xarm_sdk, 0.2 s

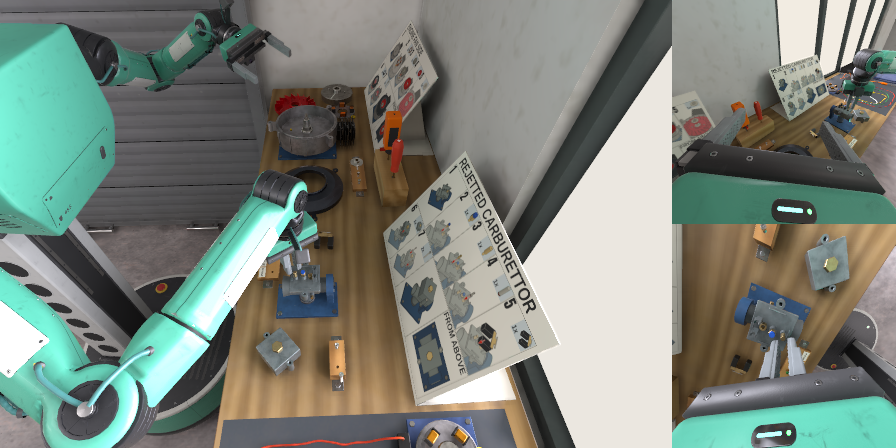R 573 -101 138, 0 -1 -100, -79 -61 0, 12. L 475 350 360, 80 -55 -23, -59 -77 -22, 110. Base. Camera 694 -529 764, -4 66 -75, 100 6 0
right.set_servo_cartesian([573.1, -101.4, 137.9, 180.0, -0.4, -52.3])
right.set_gripper_position(91)
left.set_servo_cartesian([474.8, 349.7, 360.4, -135.7, -71.2, -80.2])
left.set_gripper_position(850)
base.move(0.0, 0.0, 0.0)

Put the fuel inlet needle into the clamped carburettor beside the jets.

right.set_servo_cartesian([564.5, -93.5, 150.1, 179.9, -4.5, -47.8])
left.set_servo_cartesian([474.5, 349.8, 360.4, -135.4, -71.2, -80.5])
base.move(0.1, 0.1, 0.0)
